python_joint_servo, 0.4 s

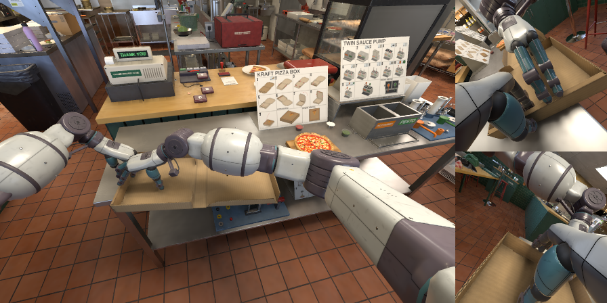R joints 81 21 -77 89 82 -40 -24, 684 213 45, 5 29 -96, 17 94 29, 119, tips 22 -14 152, 30 129 154, 6 131 154. L joints 77 43 -55 71 99 -81 -76, 768 273 24, 0 0 -100, 6 100 0, 3, tips 18 -44 152, 30 -66 154, 5 -69 154. Torso joints 497. Base. Head -11 42. Camera 186 -17 611, 72 -15 -67, -20 -98 0
right.servo_j([1.420, 0.364, -1.336, 1.558, 1.432, -0.701, -0.417])
right.gripper.move(0.119)
right.move_thumb(0.022, -0.014, 0.152)
right.move_index(0.030, 0.129, 0.154)
right.move_middle(0.006, 0.131, 0.154)
left.servo_j([1.335, 0.745, -0.962, 1.245, 1.735, -1.405, -1.320])
left.gripper.move(0.003)
left.move_thumb(0.018, -0.044, 0.152)
left.move_index(0.030, -0.066, 0.154)
left.move_middle(0.005, -0.069, 0.154)
torso.move(0.497)
base.move(0.000, 0.000, 0.000)
head.move(-0.200, 0.740)

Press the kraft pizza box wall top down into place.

right.servo_j([1.423, 0.349, -1.354, 1.535, 1.411, -0.719, -0.407])
right.move_thumb(0.021, -0.014, 0.152)
right.move_index(0.030, 0.130, 0.154)
right.move_middle(0.006, 0.131, 0.155)
left.servo_j([1.336, 0.744, -0.962, 1.242, 1.734, -1.404, -1.322])
left.gripper.move(0.000)
left.move_thumb(0.028, -0.076, 0.138)
left.move_index(0.029, -0.047, 0.146)
left.move_middle(0.007, -0.057, 0.149)
